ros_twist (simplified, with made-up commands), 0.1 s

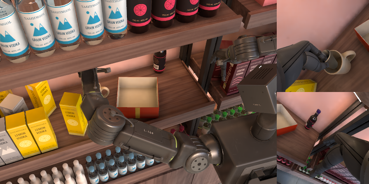R 348 12 272, 0 0 -100, 100 0 0, 81, tips 13 -10 103, 18 89 104, 3 90 105, -11 90 102, -24 88 86. L 538 489 135, -7 7 -100, -100 0 7, 0, tips 13 -31 105, 20 -42 106, 5 -46 105, -9 -36 47, -18 -35 43. Camera -334 500 1034, 64 -17 -75, -25 -97 0

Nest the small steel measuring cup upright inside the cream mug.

right_twist: {linear: {x: 0.000, y: 0.000, z: 0.000}, angular: {x: 0.00, y: 0.00, z: 0.00}}
right_gripper: {position: 0.081}
right_thumb: {thumb_x: 0.000, thumb_y: 0.000, thumb_z: 0.000}
right_index: {index_x: 0.000, index_y: 0.000, index_z: 0.000}
right_middle: {middle_x: 0.000, middle_y: 0.000, middle_z: 0.000}
right_ring: {ring_x: 0.000, ring_y: 0.000, ring_z: 0.000}
right_little: {little_x: 0.000, little_y: 0.000, little_z: 0.000}
left_twist: {linear: {x: -0.001, y: 0.004, z: -0.101}, angular: {x: 0.00, y: 0.00, z: 0.00}}
left_gripper: {position: 0.000}
left_thumb: {thumb_x: 0.000, thumb_y: 0.000, thumb_z: 0.000}
left_index: {index_x: 0.000, index_y: 0.000, index_z: 0.000}
left_middle: {middle_x: 0.000, middle_y: 0.000, middle_z: 0.000}
left_ring: {ring_x: 0.000, ring_y: 0.000, ring_z: 0.000}
left_little: {little_x: 0.000, little_y: 0.000, little_z: 0.000}
